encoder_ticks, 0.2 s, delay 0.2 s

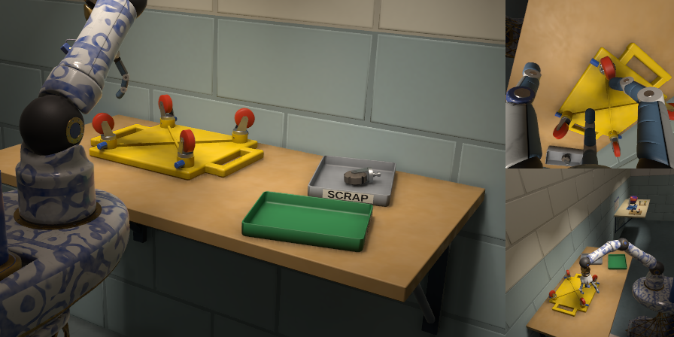R joints 1 48 56 69 -40 80 53, 557 260 189, 3 0 -100, 100 -5 3, 94, tips 0 -86 146, 36 21 147, -32 19 147. Torso joints 588. Base. Camera -862 -819 595, 86 39 -33, 42 -91 3
2063,2599,2683,2837,1593,2955,2653,94,0,-86,146,36,21,147,-32,19,147,588,0,0,2048

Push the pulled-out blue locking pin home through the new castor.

done
